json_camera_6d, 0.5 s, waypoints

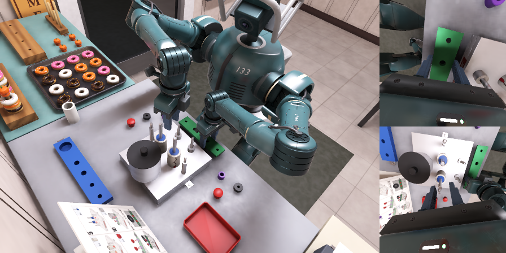R -53 -15 719, -8 63 77, 47 -65 59, 32. L 69 53 933, -7 65 76, -74 47 -47, 48. Base. Camera 771, 8 -64 -76
{"right": {"position": [-0.053, -0.015, 0.719], "rotation": [-0.877, -0.412, 0.247, 0.473, -0.654, 0.590], "gripper": 0.032}, "left": {"position": [0.069, 0.053, 0.933], "rotation": [0.665, 0.599, -0.446, -0.743, 0.473, -0.474], "gripper": 0.048}, "base": [0.000, 0.000, 0.000]}

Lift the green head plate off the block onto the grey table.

{"right": {"position": [-0.041, 0.014, 0.721], "rotation": [-0.877, -0.412, 0.246, 0.472, -0.647, 0.599], "gripper": 0.032}, "left": {"position": [0.069, 0.064, 0.947], "rotation": [0.670, 0.597, -0.441, -0.738, 0.476, -0.477], "gripper": 0.038}, "base": [-0.001, 0.000, 0.000]}
